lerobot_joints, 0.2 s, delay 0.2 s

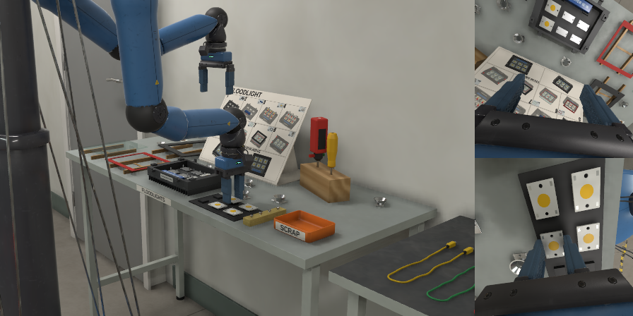R joints 5 -3 88 0 -84 -79, 409 -243 25, 0 0 -100, -96 27 0, 33. L joints -24 45 64 0 -109 24, 625 -22 292, 0 0 -100, 0 100 0, 94. Torso joints 816. Base. Camera -870 -1159 557, 79 56 -26, 58 -82 0
{"right_j1.pos": 4.6, "right_j2.pos": -3.2, "right_j3.pos": 87.6, "right_j4.pos": -0.1, "right_j5.pos": -84.4, "right_j6.pos": -79.1, "right_grip.pos": 35, "left_j1.pos": -23.6, "left_j2.pos": 44.7, "left_j3.pos": 64.2, "left_j4.pos": 0.0, "left_j5.pos": -108.9, "left_j6.pos": 23.6, "left_grip.pos": 100, "t1.pos": 816.0, "forward.pos": 0.0, "left.pos": 0.0, "turn_left.pos": 0.0}

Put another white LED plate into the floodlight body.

{"right_j1.pos": -5.6, "right_j2.pos": 0.1, "right_j3.pos": 92.4, "right_j4.pos": -0.7, "right_j5.pos": -91.2, "right_j6.pos": -69.4, "right_grip.pos": 25, "left_j1.pos": -23.5, "left_j2.pos": 44.8, "left_j3.pos": 63.8, "left_j4.pos": 0.0, "left_j5.pos": -108.7, "left_j6.pos": 23.5, "left_grip.pos": 100, "t1.pos": 816.0, "forward.pos": 0.0, "left.pos": -0.1, "turn_left.pos": 0.0}
